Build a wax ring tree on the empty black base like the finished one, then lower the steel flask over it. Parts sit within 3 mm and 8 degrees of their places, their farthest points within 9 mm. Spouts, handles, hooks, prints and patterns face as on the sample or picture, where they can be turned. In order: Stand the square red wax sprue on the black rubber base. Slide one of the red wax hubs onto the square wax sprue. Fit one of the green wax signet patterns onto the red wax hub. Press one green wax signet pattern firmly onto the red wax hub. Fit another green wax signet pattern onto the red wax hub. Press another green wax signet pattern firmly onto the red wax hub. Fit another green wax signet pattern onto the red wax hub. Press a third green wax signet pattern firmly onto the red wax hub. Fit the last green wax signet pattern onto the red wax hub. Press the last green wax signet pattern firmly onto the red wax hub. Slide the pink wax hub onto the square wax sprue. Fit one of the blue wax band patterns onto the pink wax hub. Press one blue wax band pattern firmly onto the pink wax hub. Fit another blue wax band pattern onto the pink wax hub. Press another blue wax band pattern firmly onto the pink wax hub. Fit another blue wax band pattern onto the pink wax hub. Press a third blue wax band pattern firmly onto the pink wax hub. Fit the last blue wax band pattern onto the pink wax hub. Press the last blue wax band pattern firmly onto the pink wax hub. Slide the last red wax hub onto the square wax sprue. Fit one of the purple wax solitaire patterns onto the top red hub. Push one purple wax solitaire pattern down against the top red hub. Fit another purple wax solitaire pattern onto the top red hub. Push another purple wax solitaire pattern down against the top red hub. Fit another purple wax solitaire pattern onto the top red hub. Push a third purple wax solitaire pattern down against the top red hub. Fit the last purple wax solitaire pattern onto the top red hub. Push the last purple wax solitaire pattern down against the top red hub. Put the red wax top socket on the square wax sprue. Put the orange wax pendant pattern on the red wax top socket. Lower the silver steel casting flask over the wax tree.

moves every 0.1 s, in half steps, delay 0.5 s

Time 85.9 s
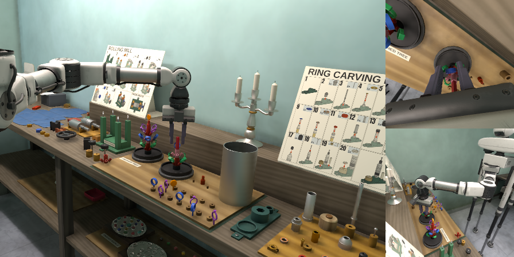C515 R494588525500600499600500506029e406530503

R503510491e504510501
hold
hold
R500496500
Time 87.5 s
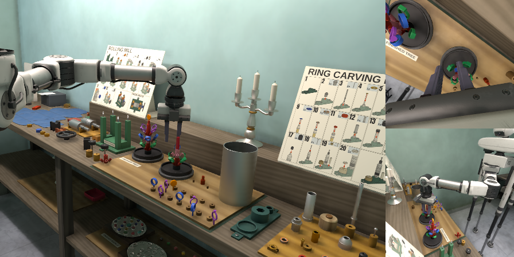C515 R490587523499600506600500505029e401528504

R516518399513458510500
R539524401516452510500
R547526404517448508500
R552528408521446507500e618504483
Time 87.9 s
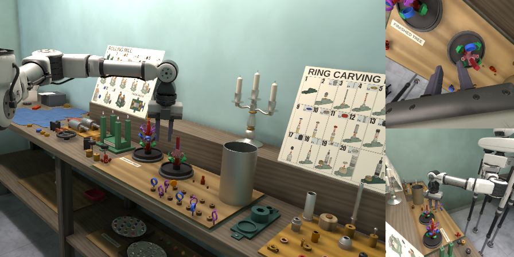C515 R482583511498600508599502510029e393524503

R550530410523448505500e621508474
R553530410524450504500e624502463
R553526410526450502500e625478447
R553526410527450501500e626480435
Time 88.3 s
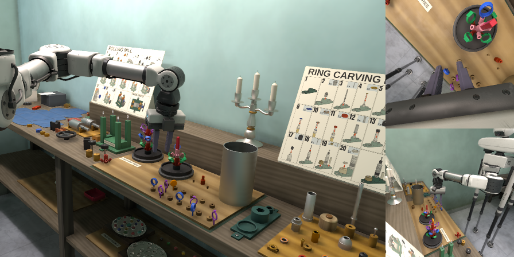C515 R484586490489598515592505538029e403521502

R552526411528450499500
R546526417525454499500e607510428
R541522428524462498500e590492426
R531516447518474498500e566492439
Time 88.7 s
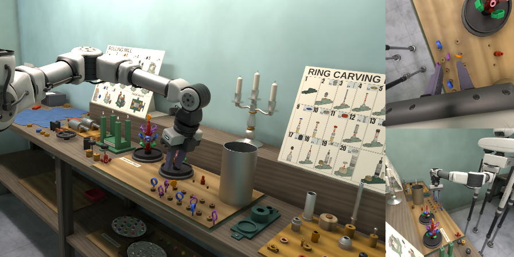C515 R494592471477594524572500569029e428521497

R519510466513482498500e540500461
R510506484
hold
hold
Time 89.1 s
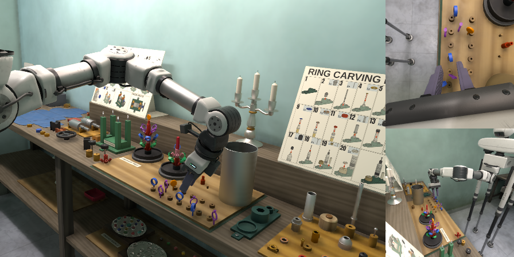C515 R505597453467589532545485588029e452519483

hold
R500510500
R503520500
R503528500
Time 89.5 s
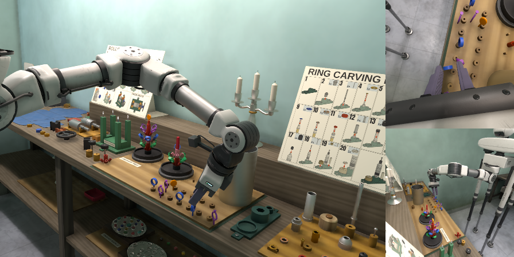C515 R509600445462586536531476592029e462519474

R503530500500502500500
R500526500
R500520500
hold
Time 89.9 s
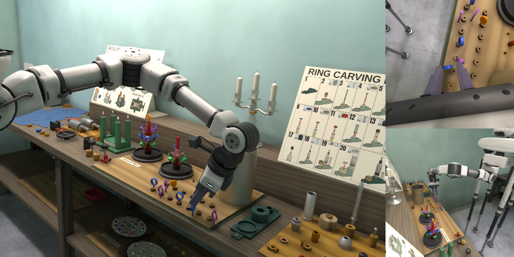C515 R509601445463586535532476592029e462519474

R500504500
hold
R500500500500500500493
hold
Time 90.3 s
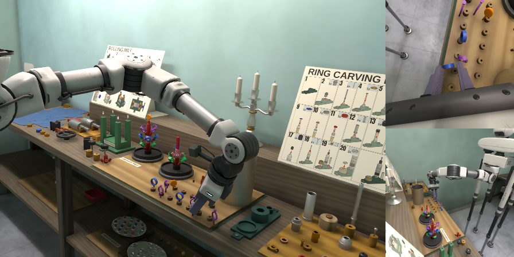C515 R509607445463586536532476591029e463522474

hold
hold
R500500500500500500497
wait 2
R497484503
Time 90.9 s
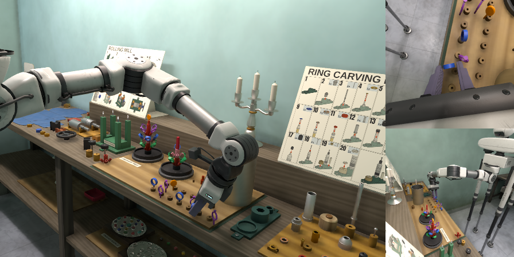C515 R509608445463586536532476591027e464523473

R492464509500498497500
R477450530501494487500
R460446553501490479500
R448444572504486473500
